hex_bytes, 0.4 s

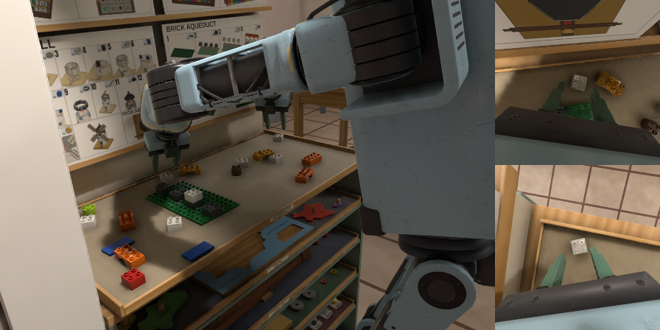R 79 430 1394, 11 94 32, 95 0 -31, 47. L -252 430 1072, -24 87 44, 89 0 47, 47. Base. Camera 1305, -2 38 92, 100 5 0

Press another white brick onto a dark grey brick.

80E7FC81380080080093A80080080080080080091A800800800
